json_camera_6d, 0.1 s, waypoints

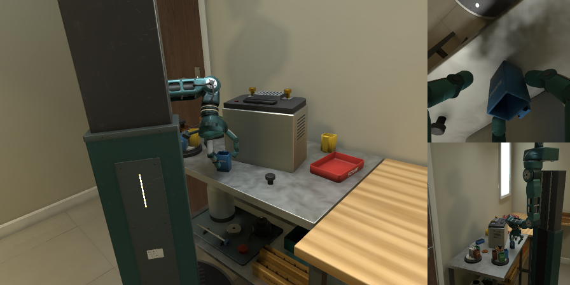R 28 52 1011, 29 88 37, 36 -46 81, 70, tips 0 -43 152, 38 22 152, -37 21 152. Base. Camera 470, -9 -93 -36
{"arm": {"position": [0.028, 0.052, 1.011], "rotation": [-0.889, 0.102, 0.447, 0.357, -0.458, 0.814], "gripper": 0.070, "thumb": [0.000, -0.043, 0.152], "index": [0.038, 0.022, 0.152], "middle": [-0.037, 0.021, 0.152]}, "base": [0.000, 0.000, 0.000]}

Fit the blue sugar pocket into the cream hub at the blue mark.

{"arm": {"position": [0.028, 0.052, 1.011], "rotation": [-0.889, 0.102, 0.447, 0.357, -0.458, 0.814], "gripper": 0.045, "thumb": [0.000, -0.030, 0.152], "index": [0.026, 0.015, 0.152], "middle": [-0.025, 0.014, 0.152]}, "base": [0.000, 0.000, 0.000]}
